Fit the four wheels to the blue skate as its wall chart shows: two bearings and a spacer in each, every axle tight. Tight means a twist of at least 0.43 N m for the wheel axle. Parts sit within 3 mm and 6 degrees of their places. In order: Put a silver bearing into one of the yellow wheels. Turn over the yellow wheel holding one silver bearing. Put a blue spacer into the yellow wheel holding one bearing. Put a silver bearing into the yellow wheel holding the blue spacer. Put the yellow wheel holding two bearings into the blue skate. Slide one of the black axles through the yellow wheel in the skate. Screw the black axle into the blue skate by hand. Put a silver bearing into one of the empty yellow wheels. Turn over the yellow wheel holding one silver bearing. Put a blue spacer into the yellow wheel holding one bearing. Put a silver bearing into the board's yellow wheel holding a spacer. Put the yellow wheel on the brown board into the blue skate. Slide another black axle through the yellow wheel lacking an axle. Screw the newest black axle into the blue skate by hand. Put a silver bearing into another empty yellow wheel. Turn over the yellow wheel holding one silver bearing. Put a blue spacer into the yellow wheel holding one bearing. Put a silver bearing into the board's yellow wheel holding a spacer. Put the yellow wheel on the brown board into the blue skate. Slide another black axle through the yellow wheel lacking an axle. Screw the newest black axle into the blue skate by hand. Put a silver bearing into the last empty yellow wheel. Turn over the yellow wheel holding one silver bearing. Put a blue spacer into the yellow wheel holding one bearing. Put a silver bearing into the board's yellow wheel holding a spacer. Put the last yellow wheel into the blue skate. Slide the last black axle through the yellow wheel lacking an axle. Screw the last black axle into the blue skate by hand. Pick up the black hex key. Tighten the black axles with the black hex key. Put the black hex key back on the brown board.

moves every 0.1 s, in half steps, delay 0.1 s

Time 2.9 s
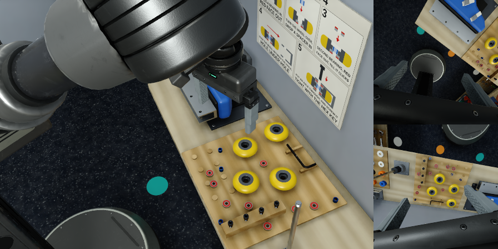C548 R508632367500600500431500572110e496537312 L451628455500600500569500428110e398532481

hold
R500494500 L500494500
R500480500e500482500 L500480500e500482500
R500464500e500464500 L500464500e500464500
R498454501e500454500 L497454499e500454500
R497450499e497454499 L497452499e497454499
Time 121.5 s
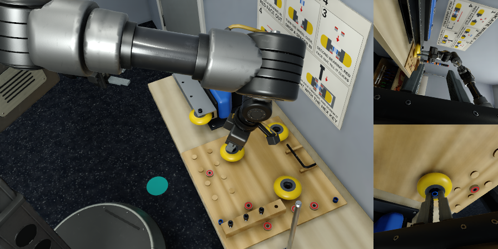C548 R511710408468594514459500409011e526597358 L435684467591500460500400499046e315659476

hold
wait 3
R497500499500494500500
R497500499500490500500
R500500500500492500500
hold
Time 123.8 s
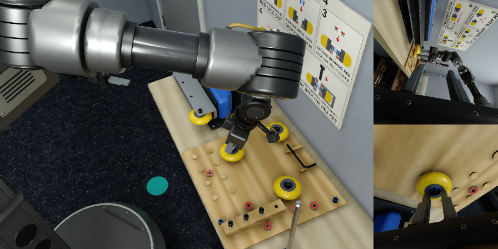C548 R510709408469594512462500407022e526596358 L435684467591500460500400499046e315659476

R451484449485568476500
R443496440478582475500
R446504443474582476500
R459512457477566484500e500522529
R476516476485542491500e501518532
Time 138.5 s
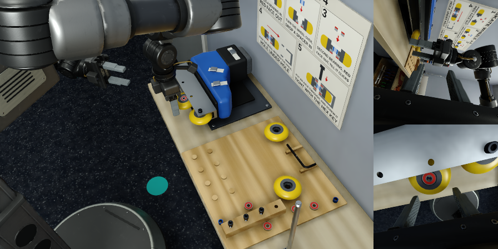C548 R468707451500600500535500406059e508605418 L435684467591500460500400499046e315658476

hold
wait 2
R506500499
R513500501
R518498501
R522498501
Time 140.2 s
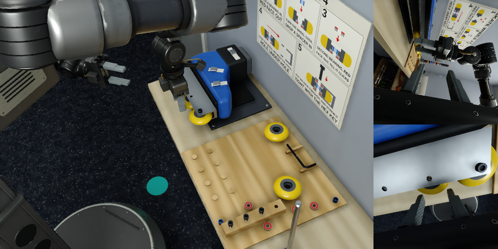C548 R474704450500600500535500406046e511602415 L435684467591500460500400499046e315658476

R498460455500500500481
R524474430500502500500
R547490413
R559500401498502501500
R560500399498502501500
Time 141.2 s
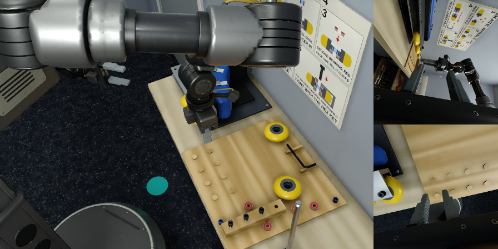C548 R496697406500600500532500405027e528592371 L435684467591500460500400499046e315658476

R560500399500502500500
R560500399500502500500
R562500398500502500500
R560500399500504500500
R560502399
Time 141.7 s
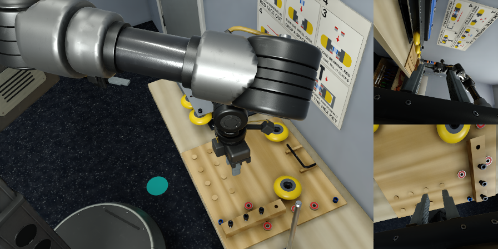C548 R513697378500600500530500405027e524584338 L435684467591500460500400499046e315658476

R556514405500502500500
R548526417500502500500
R536526442
R522522466
R510514483
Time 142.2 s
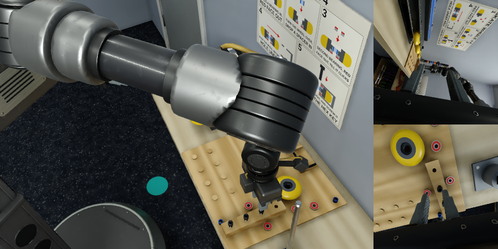C548 R526702357500600500528500404027e519580323 L435684467591500460500400499046e315658476

hold
hold
hold
hold
hold
R498506501
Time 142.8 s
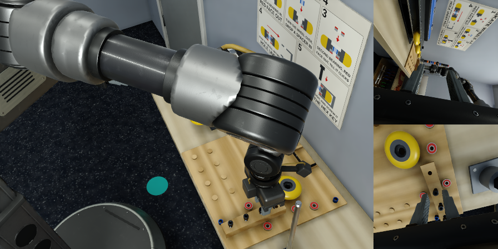C548 R526703355500600500528500404027e519581323 L435684467591500460500400499046e315658476

R496514500
R497520499
R500522500
R500518500500502500500
R500510500
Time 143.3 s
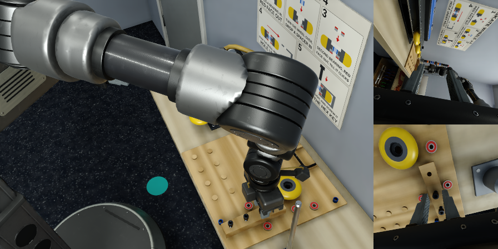C548 R526708355500600500528500404027e520583326 L435684467591500460500400499046e315658476

hold
hold
R500500500500500500473
hold
hold
hold
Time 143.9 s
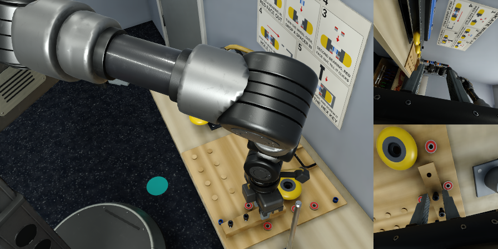C548 R526709355500600500528500404021e520583327 L435684467591500460500400499046e315658476

hold
hold
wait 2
R498480501
R498458501
R497432503500496500500
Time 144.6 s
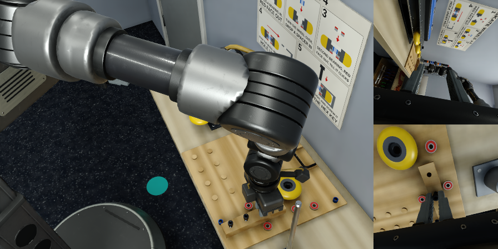C548 R526707355500600500528500404012e520583326 L435684467591500460500400499046e315658476

R494416511500488500500
R485418535500470500500
R476430559498448501500
R468456585498426501500
R462480600498414501500
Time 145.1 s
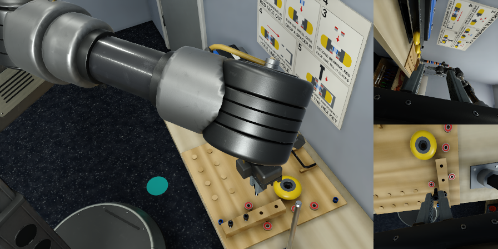C548 R523687362500600500548500412012e516576317 L435684467591500460500400499046e315658476

R458492606500408500500
R457498605500408500500
R456500603500410500500
R456500603500410500500
R456500603501408502500e523520615
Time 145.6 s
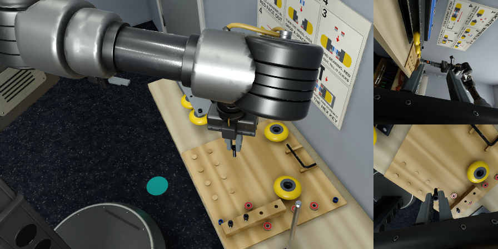C548 R512684390500600500598500478012e525583340 L435684467592500460500400499046e315658476

R458500602500410500500e516514620
R457498605500410500500
R456498603500410500500
R456500603500408500500
R457500600500410500500
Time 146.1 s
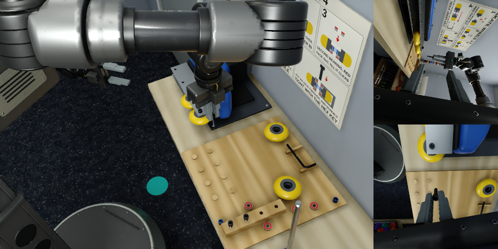C548 R500684418500600500580500561012e528588372 L435684467592500460500400499046e315658476

R458498602500410500500e477498615
R458498602500408500500
R461500594500412500500
R465500584503420501500
R474498560503440501500
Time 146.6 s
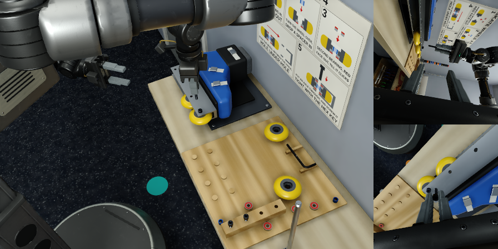C548 R488685445500600499506501600012e521589403 L435684467592500460500400499046e315658476

R485498535502462499500
R493500514500482500500
R499500503
hold
hold
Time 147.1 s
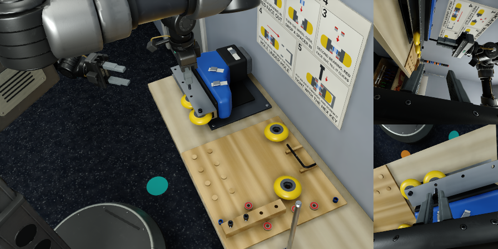C548 R484684454500600500474500597012e517589411 L435684467591500460500400499046e315658476

hold
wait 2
R500510500
R500522500
R500528500
R500528500
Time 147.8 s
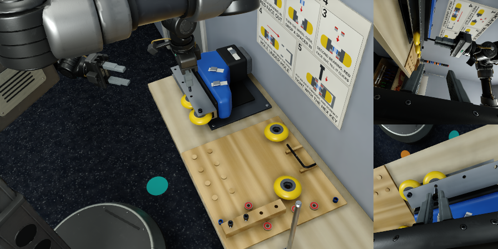C548 R484687455500600500474500597012e517590412 L435684467591500460500400499046e315658476

R500522500
R500512500
R500508500
R500508500
R500514500
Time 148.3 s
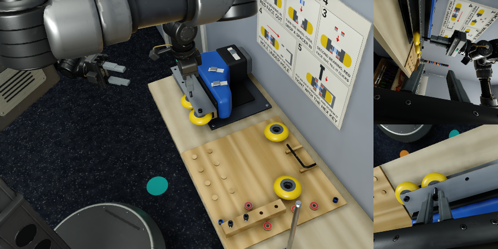C548 R484692455500600500474500597012e516593412 L435684467591500460500400499046e315658476

R500520500
R500526500
R500528500
R500522500
R498514501
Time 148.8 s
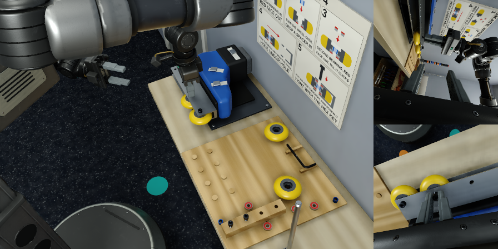C548 R484699455500600500474500597012e515597412 L435684467591500460500400499046e315658476

R500506500
hold
hold
R500504500500548500500
R500504500500598500500
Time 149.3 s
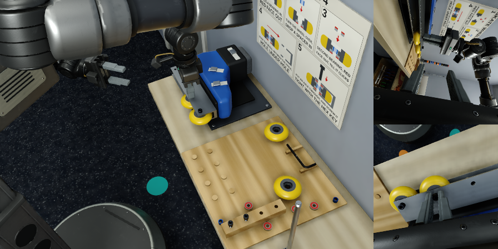C548 R484699455500600500479500598012e514598412 L435684467591500460500400499046e315658476

R501504502500616500500
R501504502500618500500
R501504502502618499500
R500504500502618499500
R500504500500618500500e497518493
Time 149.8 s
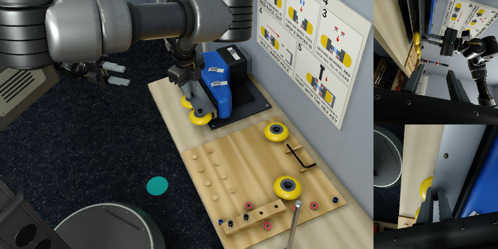C548 R484699455500600500576500565012e514604409 L435684467591500460500400499046e315658476

R500504500500618500500
R500504500500618500500e499506498
R500504500500618500500
R500504500500616500500e500500500
R500504500500618500500e501496502
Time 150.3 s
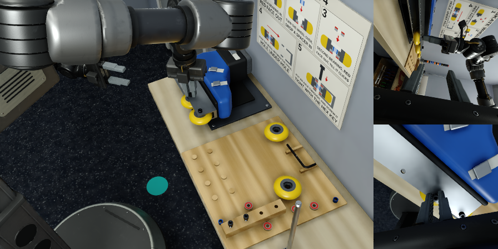C548 R484699455500600500592500461012e514607408 L435684467591500460500400499046e315659476

R500504500500618500500
R500504500500616500500e500500500
R500504500500620500500
R500504500500620500500e499502498
R500504500500618500500e500500500
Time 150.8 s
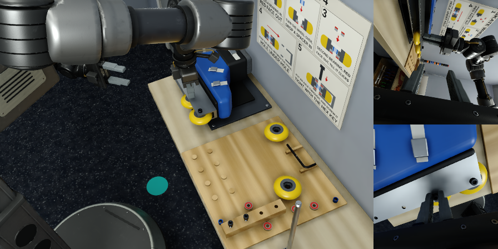C548 R485699455500600500506500400012e514607408 L435684467591500460500400499046e315658476

R498504501500616500500e500502500
R498504501500618500500e500500500
R498504501500618500500
R498504501500618500500e500500500
R498504501503618501500
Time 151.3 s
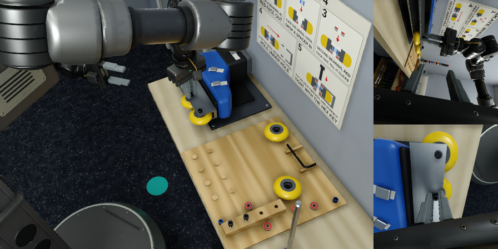C548 R484699454500600500414500449012e513607408 L435684467591500460500400499046e315658476

R498504501503620501500e502498499
R498504501500616500500
R498504501500618500500e497508499
R498504501501612502500
R498504501501568502500
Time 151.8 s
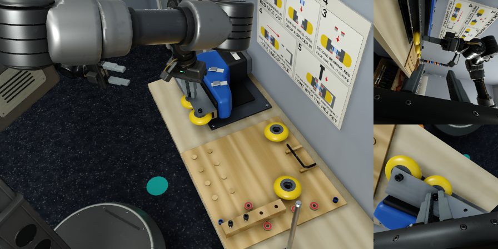C548 R484700454501600500415501553012e513607407 L435684467591500460500400499046e315659476

R498504501500524500500
hold
hold
R498504501501500502515
R498504501501500502509
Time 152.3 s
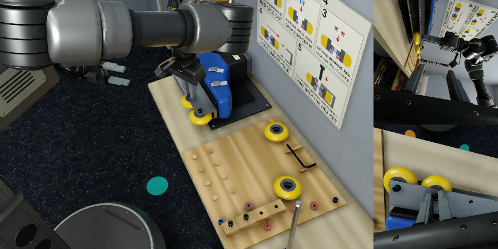C548 R484700454501600500428500569012e513609407 L435684467591500460500400499046e315659476

R500504500
hold
hold
hold
R500500500500492500500
R500500500500450500500
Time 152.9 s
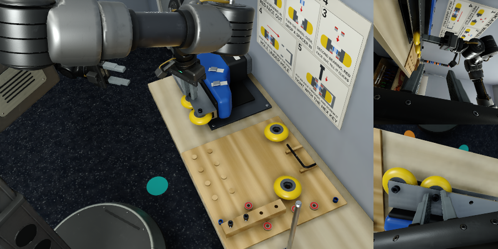C548 R484700455500600500428500569021e513609406 L435684467591500460500400499046e315659476

R500498500500406500500
R500498500500386500500e501480513
R500500500500382500500
R500500500500382500500
R500500500500382500500e502476514
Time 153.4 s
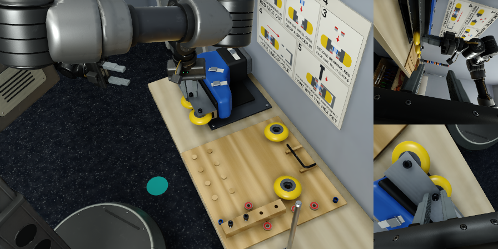C548 R484700455500600500400500495021e514605408 L435684467592500460500400499046e315658476

R500500500500382500500
R500498500500382500500
R500498500502382499500
R500500500502380499500e500474515
R499500498500380500500
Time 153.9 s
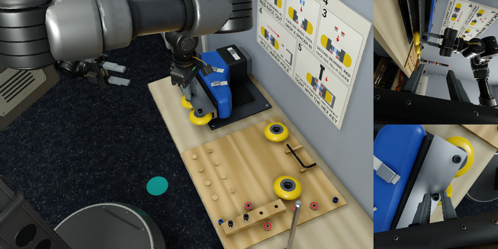C548 R484700455500600500460500408021e514600411 L435684467591500460500400499046e315658476

R500500500500382500500
R500500500500384500500
R500500500500382500500e497474517
R500498500500382500500
R498498501500382500500
